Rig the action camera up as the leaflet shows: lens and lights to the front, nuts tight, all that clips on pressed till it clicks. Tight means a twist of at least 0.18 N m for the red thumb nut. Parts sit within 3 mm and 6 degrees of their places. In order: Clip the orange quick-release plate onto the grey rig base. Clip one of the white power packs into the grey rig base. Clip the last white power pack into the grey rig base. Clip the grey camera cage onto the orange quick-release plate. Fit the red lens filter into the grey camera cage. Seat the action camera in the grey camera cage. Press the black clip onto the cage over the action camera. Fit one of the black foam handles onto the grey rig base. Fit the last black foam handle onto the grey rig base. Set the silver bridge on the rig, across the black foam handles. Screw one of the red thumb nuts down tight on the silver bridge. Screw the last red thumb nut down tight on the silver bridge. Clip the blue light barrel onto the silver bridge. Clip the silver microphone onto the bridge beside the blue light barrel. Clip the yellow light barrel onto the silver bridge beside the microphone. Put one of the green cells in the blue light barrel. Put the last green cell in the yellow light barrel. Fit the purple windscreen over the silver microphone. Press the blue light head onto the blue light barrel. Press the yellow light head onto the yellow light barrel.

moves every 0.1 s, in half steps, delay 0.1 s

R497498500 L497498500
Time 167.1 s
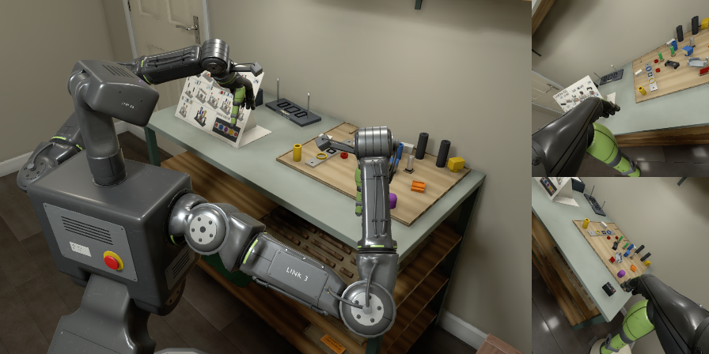C533 R554647448500600499539501592096t515488623i521606624m504606625r487607622l472604602e540648371 L480629526500600500461500408096t515512623i521394624m504394625r487393622l472396602e397601518

hold
Li501500500r500511501l500502501
Li502500500m501500500r500542494l502524507
L497498498i502500500m502500500r502563467l506554496
Lr503551448l507561468
Ll504538454
Ll502511463
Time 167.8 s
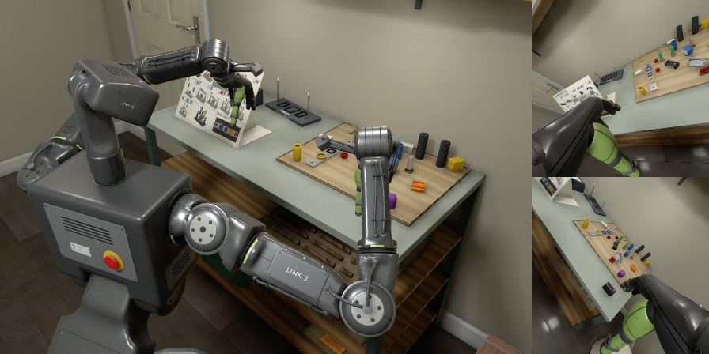C533 R554647449499600499539501592096t515488623i521606624m504606625r487607622l472604602e540648371 L480629526499600500461500408096t515512623i523394624m506394625r489457591l477450598e397601518

Ll500500484
Lt500499500i501501500m500501500r500499495l501499495
L495486504t500488501i501515501m500512500l500500498
L490466507500502500500i500515501
L470462528500514500500t500486501i500513500m500512500r500500499
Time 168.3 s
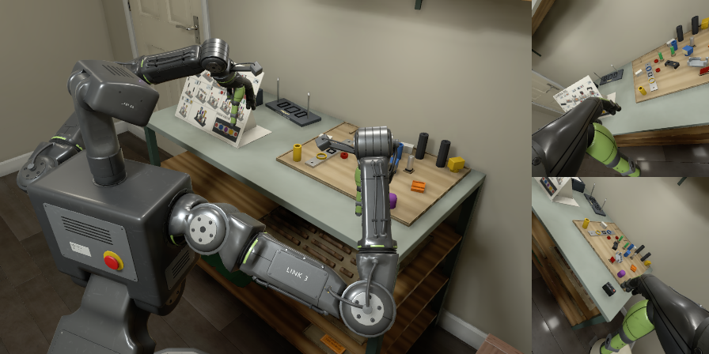C533 R554647449500600499539501592096t515488623i521606624m504606625r487607622l472604602e540648371 L480628526499600500461500408096t515509624i524399625m506397625r490460567l479461560e397601518

L443476555501532498500t500488500i500512500m500512500
R496496499 L422490574498542499500t500488500i500505500m500512500
L414494581500546500500t500494500i500505500m500505500
L416496582500546500500t500496500i500503500m500505500e414534524
L417496581500546500500t500492500i500506500m500504500r500500499l500500499
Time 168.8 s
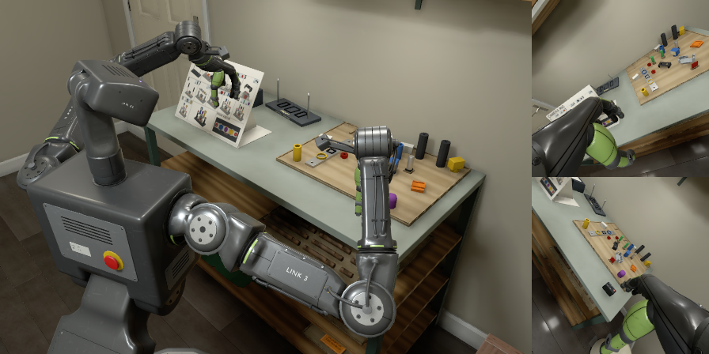C533 R553646449500600499539501592096t515488623i521606624m504606625r487607622l472604602e540648371 L465622541500600500436500423059t515490624i524416625m506416625r490460566l478461560e379606525

L419496578500546500500t499500500i500501500m500501500l501500500
L423496573500544500500t500490499i499505500m500505499r500500498l500500499
L436496562500534500500t500502500i500498500m501500500r500500501l500500501
L453498545503524500500r500500501
L471498523503516500500
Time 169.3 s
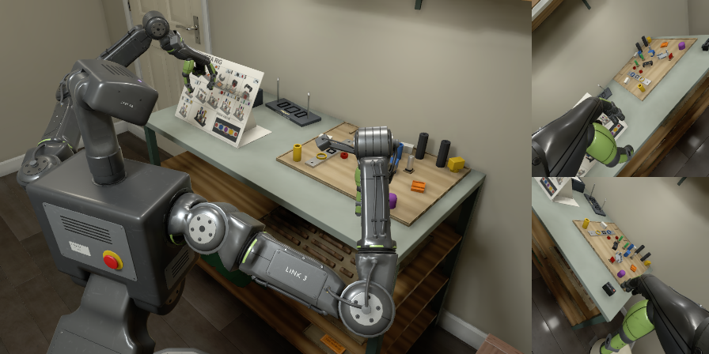C533 R554646448499600499539501592096t515488623i521606624m504606625r487607622l472604602e540648371 L444622562500600499411500454046t515483624i523422625m506421625r490460565l479461559e364614528

R498498499 L487498508i500499500m500499500
Lt500501500
hold
Ll500500499
hold
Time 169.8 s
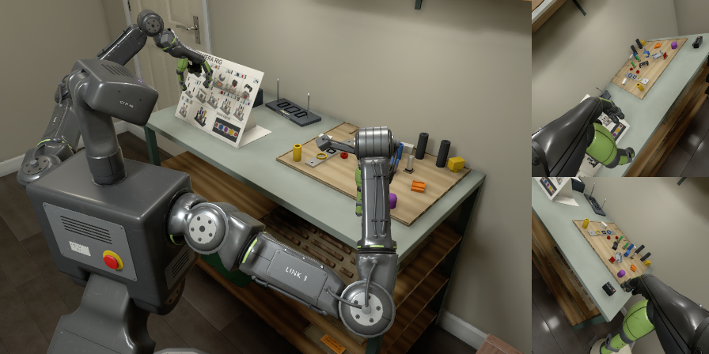C533 R554647448499600499539501592096t515488623i521606624m504606625r487607622l472604602e540648371 L441622565500600500408500460053t515487624i524419625m507419625r490460566l478461560e363615528

L496498499
L494496498
hold
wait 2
R498494499 L498494499
R498482499e500486500 L498484499e500480497
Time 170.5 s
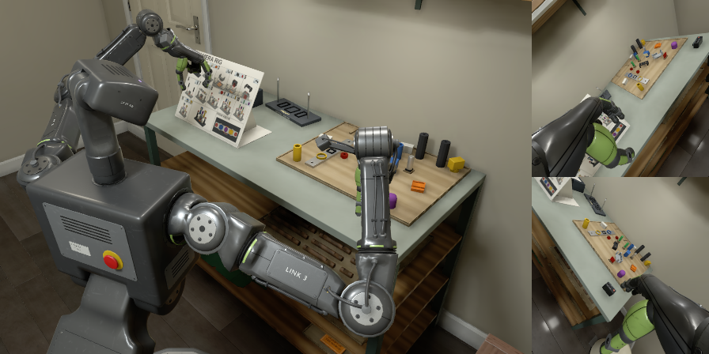C533 R554647448500600499539501592096t515488623i521606624m504606625r487607622l472604602e540648371 L441621565500600501408500460053t515487624i524419625m507419625r490460566l478461559e363615528

R496468499e500472500 L497470498e498466499
R496458499e500462500 L496456499500500500500e500458500
R497448500e502454501 L496448499e504452501
R498446499e502452501 L497446500e506450499
R497452498e502456501 L497452500e503454500
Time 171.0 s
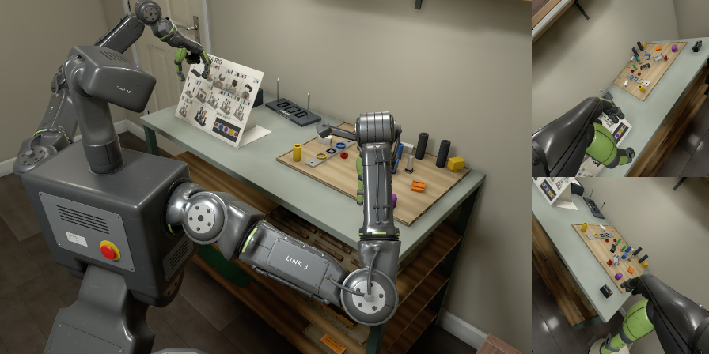C533 R554636449500600499539501592096t515488623i521606624m504606625r487607622l472604602e540637372 L441611565500600500408500460053t515487624i524419625m507419625r490460566l478461559e363603527

R497458498e500460500 L497458498e500460500
R497456500e500460500 L497458498e500460500
R497456500e500460500 L496460499e500460500
R497458498e500462500 L496460499e500462500
R497460498e498462499 L497460498e502462501
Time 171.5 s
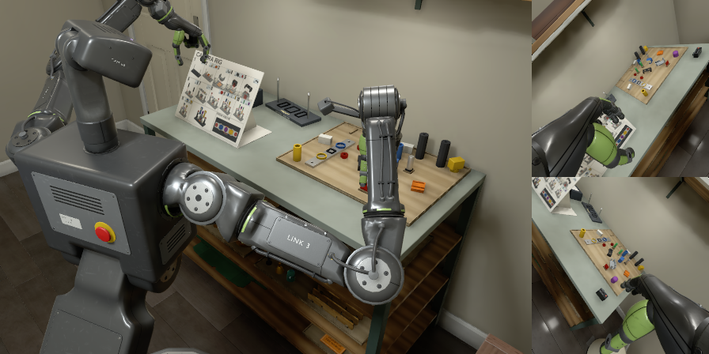C533 R554626449500600499539501592096t515488623i521606624m504606625r487607622l472604602e540628372 L441601565500600500408500460053t515487624i524419625m507419625r490460566l478461559e363594527

R497458498e500460500 L497458498e502460501
R498458499e500460500 L498458499e503458500
R497460500e500462500 L497460500e502460501
R496466499e497464498 L496468499e497466500
R497476498e496474495 L497478498e494474501
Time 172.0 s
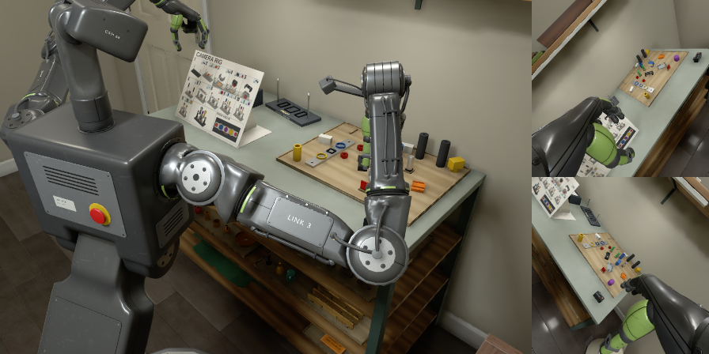C533 R554614449500600499539501592096t515488623i521606624m504606625r487607622l472604602e540615371 L441589565500600500408500460053t515487624i524419625m507419625r490460566l478461559e363581527

R497490498
L497496498
hold
hold
hold
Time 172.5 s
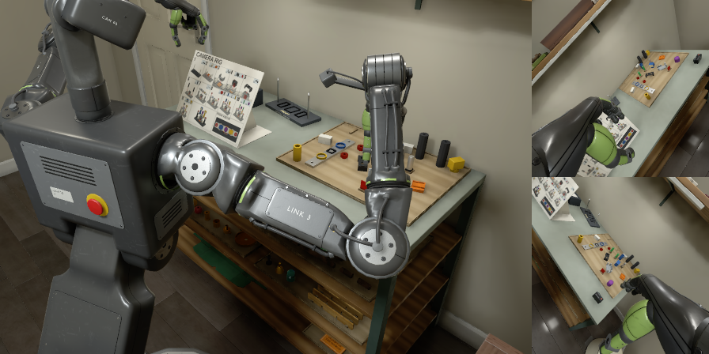C533 R554613448499600499539501592096t515488623i521606624m504606625r487607622l472604602e540614371 L441587565500600500408500460053t515487624i524419625m507419625r490460566l478461559e362580527

B500500499
B501501495
B503503489
B506506481
B508508474
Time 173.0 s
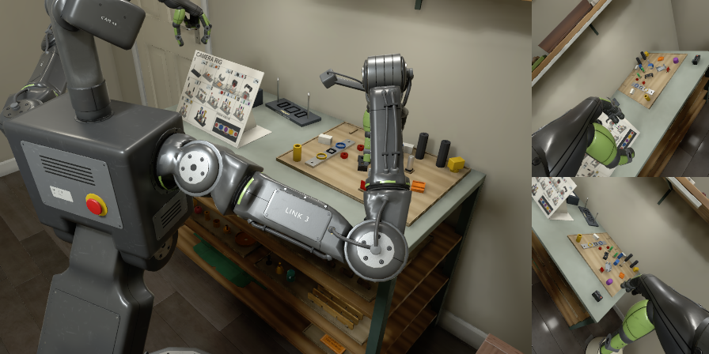C533 R554612446499600499541501591096t515488623i521606624m504606625r487607622l472604602e539614370 L444587565500600501407500462053t515487624i524419625m507419625r490460566l478461559e364580529

B510510467
B512512460
B514513454
B516515448
B518516442
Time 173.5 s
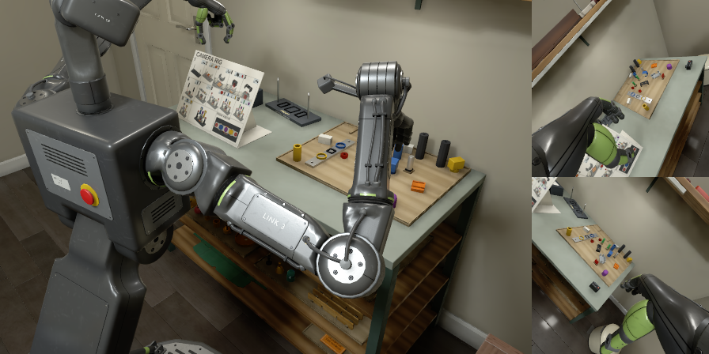C533 R553612434499600499554501584096t515488623i521606624m504606625r487607622l472604602e528614362 L462587568500600500403500476053t515487624i524419625m507419625r490460566l478461559e376580543

B519517437
B520519432
B521520429
B523521426
B524521422
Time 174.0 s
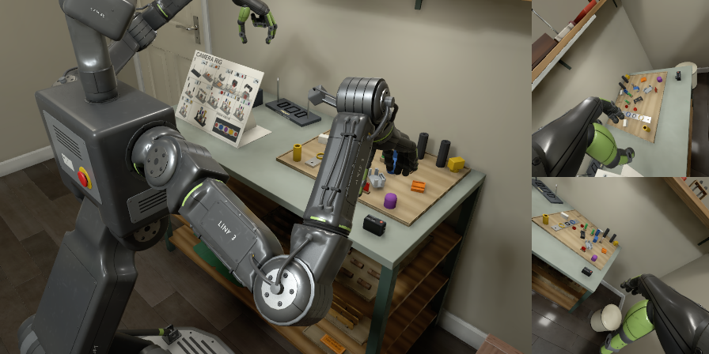C533 R548612414499600500573501568096t515488623i521606624m504606625r487607622l472604602e506614350 L493587566500600500400500502053t515487624i524419625m507419625r490460566l478461559e403580563

B525522420
B526523417
B526523417
B525522416
B525522418
